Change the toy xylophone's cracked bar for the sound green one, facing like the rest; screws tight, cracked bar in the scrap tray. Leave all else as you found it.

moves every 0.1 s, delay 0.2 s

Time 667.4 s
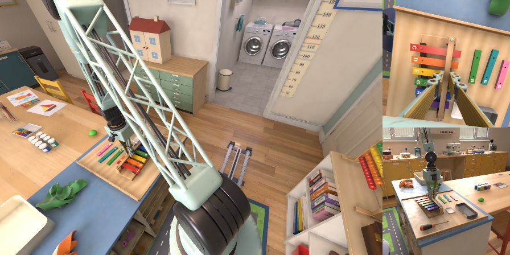C544 R404701403500600500409500541017e427503378

R499493500
hold
hold
hold
hold
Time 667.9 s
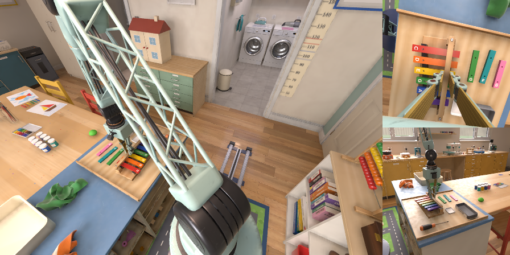C544 R404698403500600500409500541017e429500376

R518493498500501500500
R537487495500502500500
R549488493500503501500
R551496492499503500500
R553501492498503498500
R553500492499503498500
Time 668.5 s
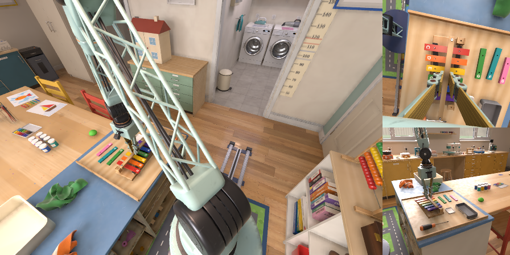C544 R417694401498600501410498543017e437495378

R552500492499503498500
R551503492
R542514492499502499500
R530527494
R516538497
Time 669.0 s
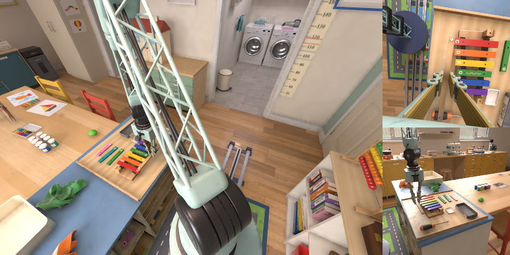C544 R448694397499600501412499548017e454493388

R506538500
R500526500
R499513500
R500506499
R500506500
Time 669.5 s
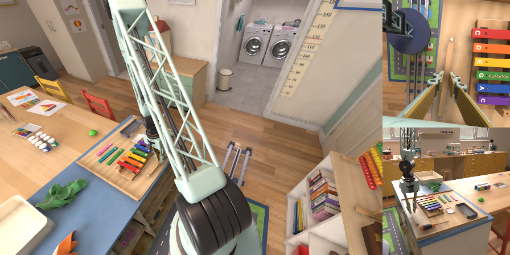C544 R454711395500600499412500548017e452509400

R500504500
R499501500500500500519
R499500500
hold
hold
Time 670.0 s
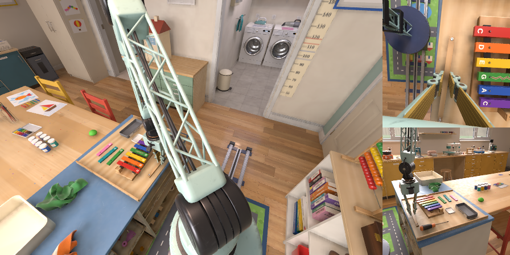C544 R454713395500600500412500548017e451510401

hold
hold
hold
hold
R500486500
R500471500
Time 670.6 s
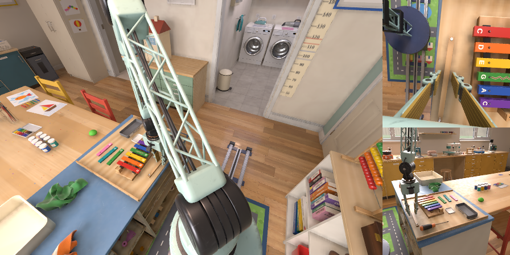C544 R454713395500600500412500548036e451510401

R498457500
R492454503500498500540
R476462507499497499540
R461476512499497499540
R451491516499497499540
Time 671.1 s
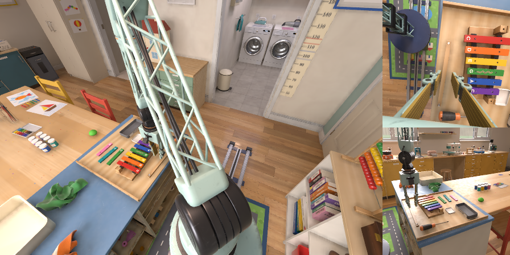C544 R451694397499600501412499547037e456494390

R449497517499497500540
R447500517500497501540
R449502516500498501540
R464506511501498502540
R479511507501499502540
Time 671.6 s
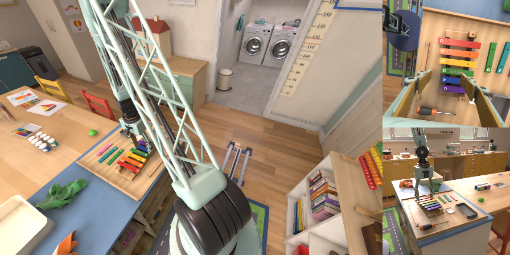C544 R422690406502600499409502542112e442493379

R492510503501499502530
R497506501
R500504500500500502500
hold
hold
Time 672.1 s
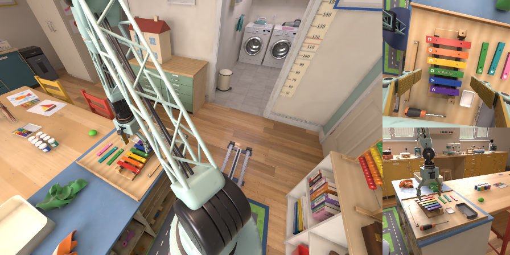C544 R417694408501600500409501541156e438497380

hold
hold
R500519499
R500536499
R499532500
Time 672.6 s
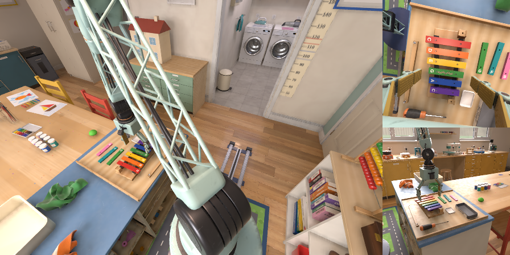C544 R416697408500600500409500541156e437499382

R500515499
hold
R500502500
hold
hold
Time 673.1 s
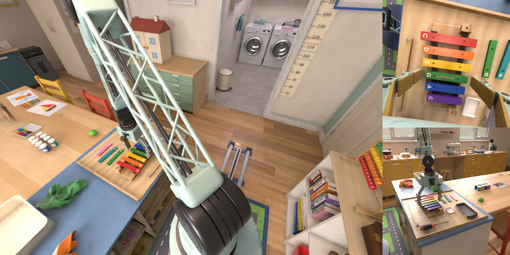C544 R417706407500600500409500541156e434506386

R500500500500501500466
hold
hold
hold
hold
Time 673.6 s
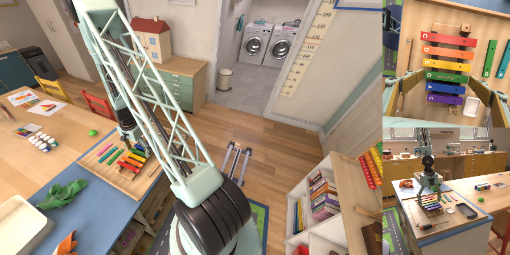C544 R417706407500600500409500541138e434506386

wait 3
R499498501
R500495501
R500493500
R500491500500499500500
R497482506500495500500
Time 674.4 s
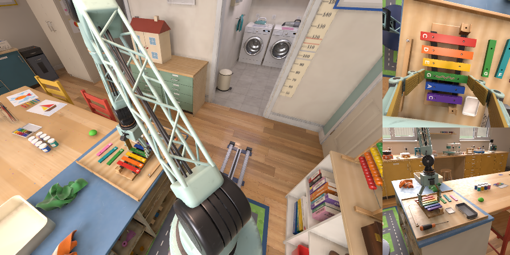C544 R417705408500600500409500541138e434505386

R493473515500490500500
R485479529500482499500
R479493540499474499500
R476502546499471499500
R477501546501471501500
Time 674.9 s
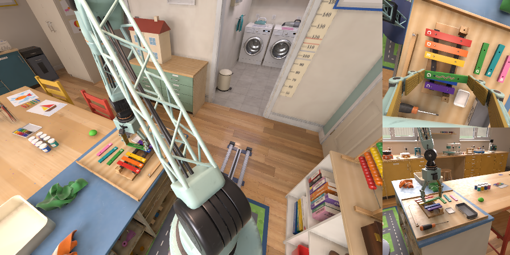C544 R413695415500600500403499526138e438499383

R476500547502471502500
R477501547502471502500
R477501546502470502500
R477500545502471502500
R476500546502471502500
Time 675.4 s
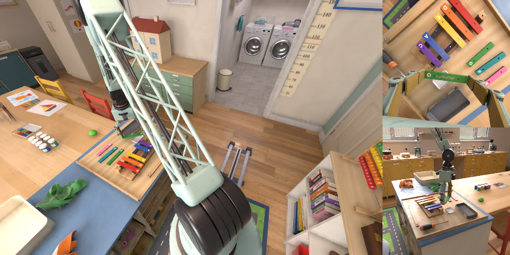C544 R399695442501600497407500465138e436512393

R476501547502471501500
R477501546502471501500
R478502544503472502500
R484507532503479502500
R491512519502489502500
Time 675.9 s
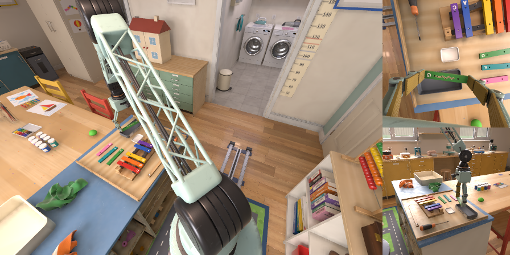C544 R387694467502600497440499420138e433528402

R496510508503496502500
R499506502502499501500
R500502499
hold
hold
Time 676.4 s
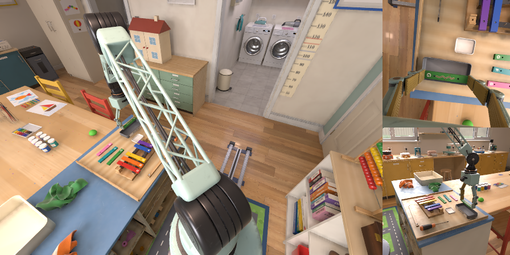C544 R383699474500600500454500411138e432533404

hold
hold
R502520497498500501500
R504537495496501502500
R504535496
R502516498
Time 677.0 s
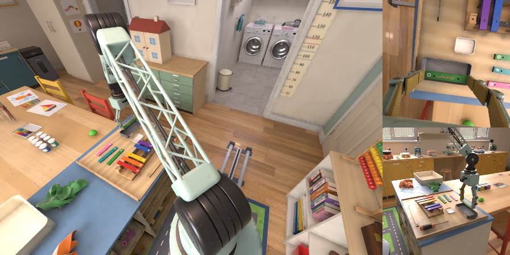C544 R383701474500600499454499411138e431535405

R500506500
R500508501
hold
R500501500500500501510
R500500500500500501505
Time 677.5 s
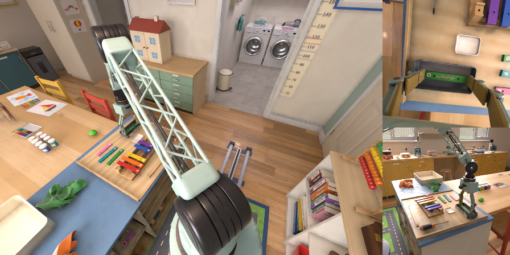C544 R384713473499600496453496412138e431543408

R500500500
hold
hold
hold
hold
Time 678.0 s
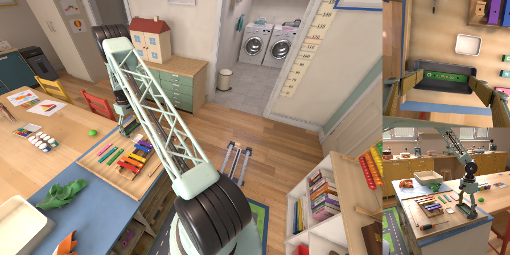C544 R384713473498600496453495412148e431542409

hold
hold
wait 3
R500489500
R500477499500500500513
R499464494500499500500
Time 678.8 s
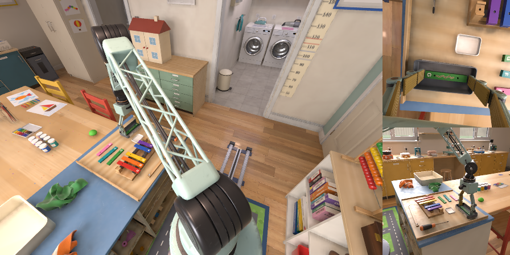C544 R384713473498600496453495412143e431542409

R498462486500499499500
R495471473501499499500
R493484460
R492496454500498498500
R493499452
